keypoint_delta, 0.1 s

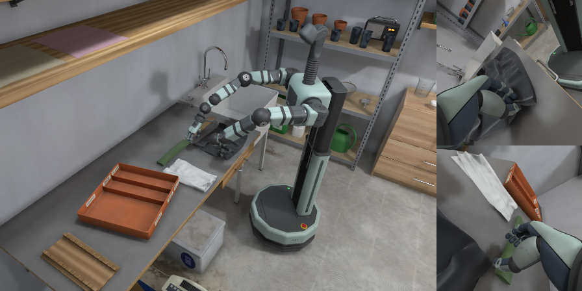R -111 1117 1459, -9 100 4, -61 -2 -80, 45, tips 12 10 104, 18 68 105, 3 69 105, -10 69 102. L 62 1163 1382, 1 100 1, -34 1 -94, 10, tips 13 -28 105, 18 -51 105, 3 -51 105, -10 -50 102. Base. Camera 2039, 2 62 78, 100 -3 0

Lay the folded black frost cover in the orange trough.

R507507499494498509488498502t500500500i500500500m500500500r500500500 L504495494490500498494500511t499505500i500496500m500495500r500495500 B500500500
